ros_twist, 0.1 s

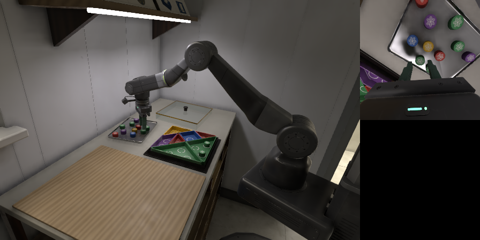R 735 159 53, 0 0 -100, 95 -32 0, 40. Base. Camera -76 727 548, 63 -66 -42, -71 -71 6

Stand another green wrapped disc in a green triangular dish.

twist: {linear: {x: -0.001, y: 0.001, z: -0.069}, angular: {x: 0.00, y: 0.00, z: 0.00}}
gripper: {position: 0.040}
cmd_vel: {linear: {x: 0.000, y: 0.000}, angular: {z: 0.00}}
